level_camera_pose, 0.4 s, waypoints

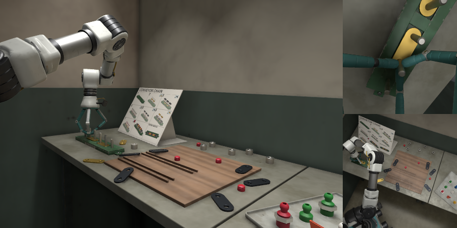R -379 270 1102, 1 100 -9, -76 -5 -65, 6, tips 0 -8 167, 9 5 168, -8 5 167. Base. Camera 285, 0 13 99, 100 -2 0
R405567526501600491424495435006t500500500i500500500m500500500 B500500500

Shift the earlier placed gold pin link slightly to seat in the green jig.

R405569526501600491424495435000t500505498i492495495m507497496
